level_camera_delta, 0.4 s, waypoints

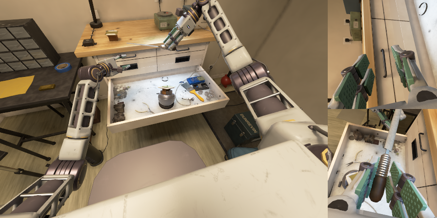R 28 265 663, -68 72 -11, -15 1 99, 24. L -239 358 640, 34 25 90, 24 91 -34, 45. Camera 641, 0 78 62, 100 0 0

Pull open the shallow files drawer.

R501499502501499499476 L516528568514505520499
